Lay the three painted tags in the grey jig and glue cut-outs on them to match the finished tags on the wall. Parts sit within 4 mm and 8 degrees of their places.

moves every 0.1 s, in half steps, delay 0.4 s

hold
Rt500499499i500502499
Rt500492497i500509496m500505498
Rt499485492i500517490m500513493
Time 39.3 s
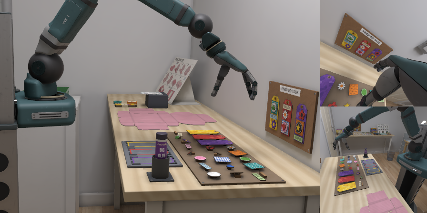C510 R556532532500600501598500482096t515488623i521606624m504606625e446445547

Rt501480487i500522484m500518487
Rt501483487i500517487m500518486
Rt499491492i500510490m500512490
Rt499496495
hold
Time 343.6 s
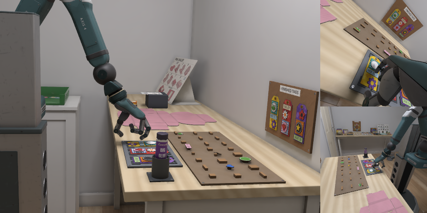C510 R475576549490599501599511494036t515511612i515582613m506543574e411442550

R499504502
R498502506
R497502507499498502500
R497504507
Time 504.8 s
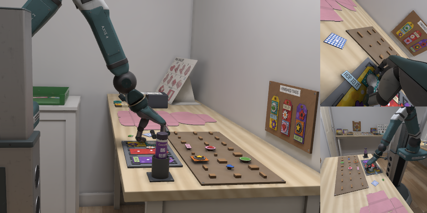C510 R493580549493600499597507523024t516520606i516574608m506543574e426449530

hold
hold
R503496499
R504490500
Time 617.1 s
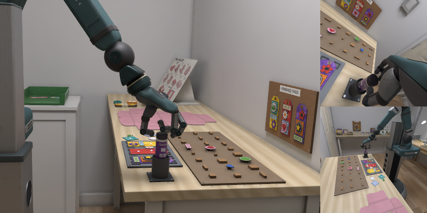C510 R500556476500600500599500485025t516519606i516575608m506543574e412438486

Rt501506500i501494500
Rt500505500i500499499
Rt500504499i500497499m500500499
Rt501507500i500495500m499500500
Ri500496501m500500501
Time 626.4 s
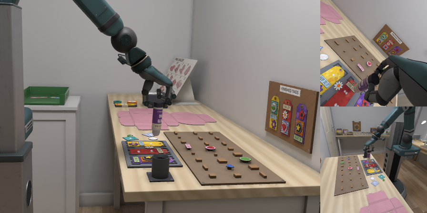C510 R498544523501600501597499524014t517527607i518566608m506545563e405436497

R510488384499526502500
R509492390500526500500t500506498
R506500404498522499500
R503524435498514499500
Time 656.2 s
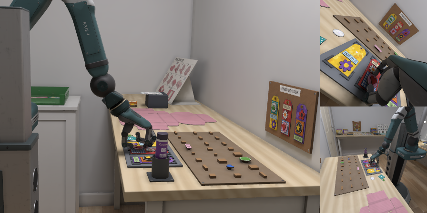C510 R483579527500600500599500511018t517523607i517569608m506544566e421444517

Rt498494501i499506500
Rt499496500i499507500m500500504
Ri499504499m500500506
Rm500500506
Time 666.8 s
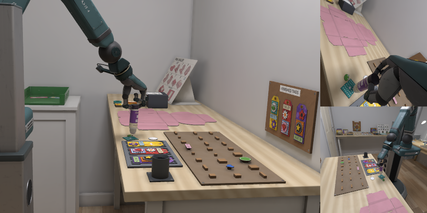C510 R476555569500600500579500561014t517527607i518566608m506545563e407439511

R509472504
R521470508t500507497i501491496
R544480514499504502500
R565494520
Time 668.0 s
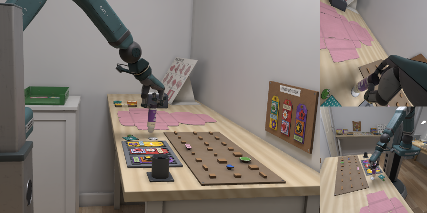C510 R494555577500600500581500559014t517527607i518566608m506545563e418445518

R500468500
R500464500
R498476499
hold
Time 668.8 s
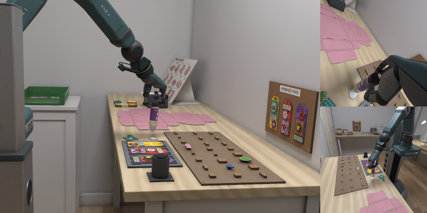C510 R495553577500600500581500558014t517527607i518566608m506545563e417445517

R503494463500506500500
R504490439500510500500
R504488420500514500500
R506486406500518500500
R508484398500520500500
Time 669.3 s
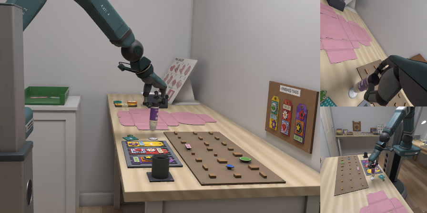C510 R495553576500600500582500557014t517527607i518566608m506545563e417444517

R509484397500520500500
R507484396499522502500
R508484394499522502500
R510484395498522499500
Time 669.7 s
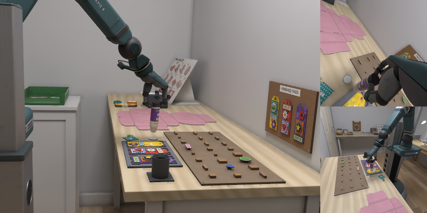C510 R496550560500600500587500549014t517527607i518566608m506545563e413441509

R509486392498522499500
R508486394498524499500
R508484394500524500500
R509484392497524501500
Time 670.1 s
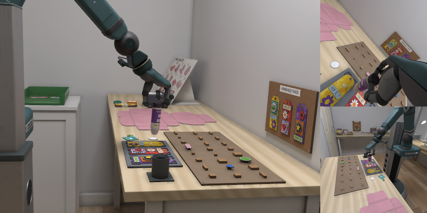C510 R497547538500600501594500534014t517527607i518566608m506545563e408437501

R509484392497524501500
R509486392498524499500
R509486392498524499500
R509488392500524500500
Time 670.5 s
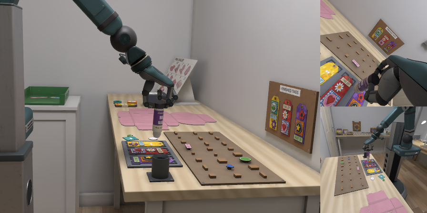C510 R499544516500600501599500517014t517527607i518566608m506545563e403435495

R507494402499522502500
R504504416497518501500
R502526443498512499500
R503546469
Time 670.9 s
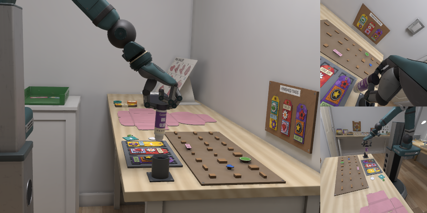C510 R500541494500600500600500499014t517527607i518566608m506545563e401435491

R501554485
R500554494
R498544499
R500532500
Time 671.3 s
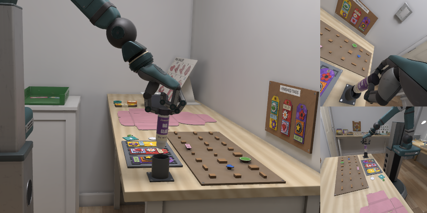C510 R501542478500600500599500485014t517527607i518566608m506545563e403435488

R500520500
R500510500t500505498i501493497
Rt500502499i500498499
R500500500t500499500i500501500
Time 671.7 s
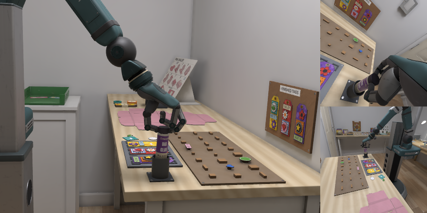C510 R501553476500600500599500485014t517527607i518566608m506545563e411438487

Rt500496500i500503500
Rt500494501i500505500
Rt498491501i499509500m500499505
Rt499494500i499507500m500498507
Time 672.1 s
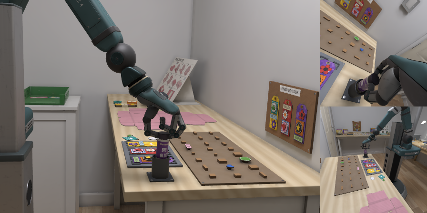C510 R501556476500600500599500485014t517527607i518566608m506545563e413439487

Rt499498499i499503500m500498507
Rt500500499m500500506
Rm500501504
Rm500501503
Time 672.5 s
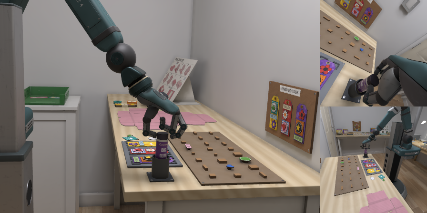C510 R501556476500600500599500485022t517521607i517572608m506544564e413439487

hold
hold
R500492500
R499480502t500497502i500504501
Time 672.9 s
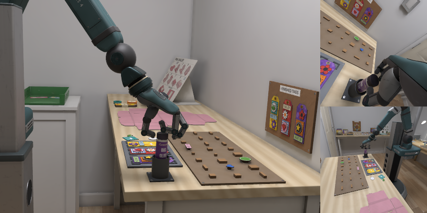C510 R501556476500600500599500485026t516518606i516575608m506543572e413439487

R498468506
R495462513500498500500
R487474536500492500500t500499500i499501500
R479490561500486500500
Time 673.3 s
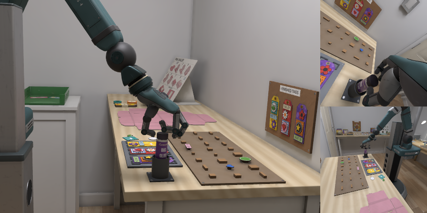C510 R502555476500600500599500485026t516518606i516575608m506544574e413439487

R474506580500482500500
R472516592500478500500
R470528598500476500500
R470534598502476501500
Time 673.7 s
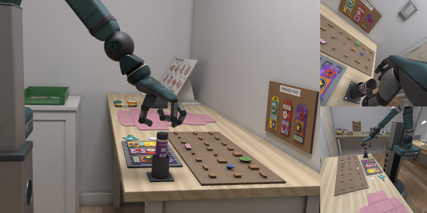C510 R499549482500600500599500489031t516515608i516579609m506544574e407436488

R470538598502476501500
R470538598502476501500
R468540597502474501500
R470540598500474500500
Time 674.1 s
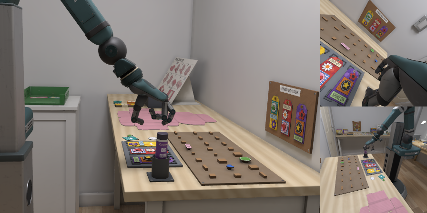C510 R493553501500600499600500506031t516515608i516579609m506544574e404436492

R470540598502474501500
R468538597502476501500
R469536593502476501500
R472534586502478501500
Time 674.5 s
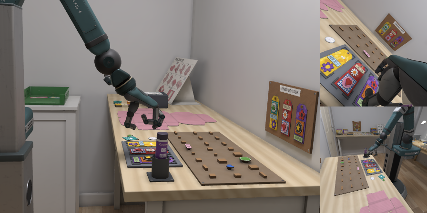C510 R487562520500600499597500524031t516515608i516579609m506544574e408437497

R478528569502482501500
R484520549502488501500
R489510528
hold
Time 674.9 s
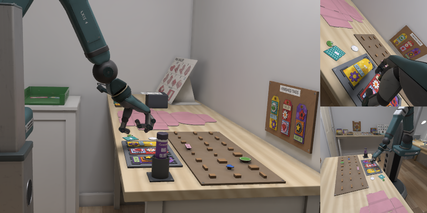C510 R480570539500600499591500541031t516515608i516579609m506544574e414440505

hold
hold
B501500500
B510500500
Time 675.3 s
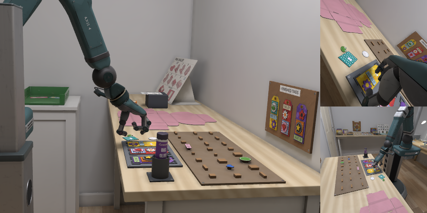C510 R478573548500600500588500547031t516515608i516579609m506544574e417443511

B524500500
B539500500
B546500500
B546500500
B536500500
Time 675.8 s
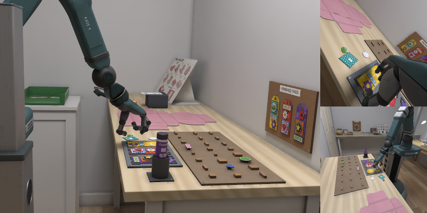C510 R477573549500600500588500547031t516515608i516579609m506544574e417443512

B521500500
hold
hold
hold
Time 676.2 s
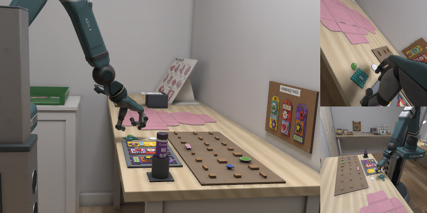C510 R474573568500600500588500548031t516515608i516579609m506544574e414443531

hold
hold
hold
R501514498
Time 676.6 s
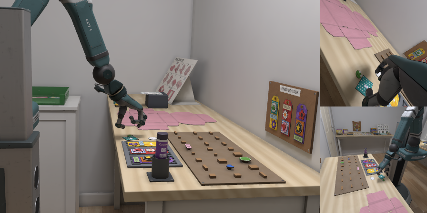C510 R473573573500600500588500547031t516515608i516579609m506544574e413443536

R501528498
R501534498
R501532496
R501526498
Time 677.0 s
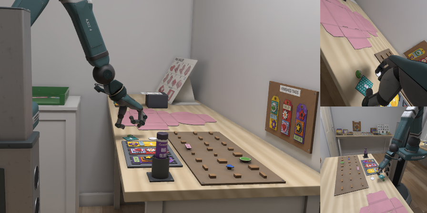C510 R473573573500600500588500547031t516515608i516579609m506544574e413443536

R500522500
R500516500500500500500
R500508500
R500504500
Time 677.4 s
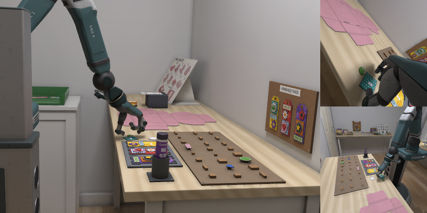C510 R474580572500600500588500547031t516515608i516579609m506544574e418446538

hold
Rt501504499i501495499
hold
hold
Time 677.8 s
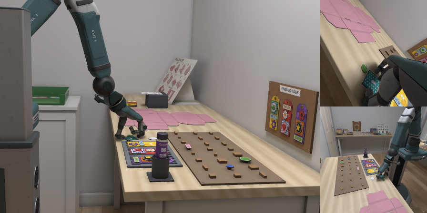C510 R474583572500600500588500547031t516515608i516579608m506544574e421448540

Ri500499500
Rt500503500i500498500m500500498
Rm500500497
Rt500503499m500500497
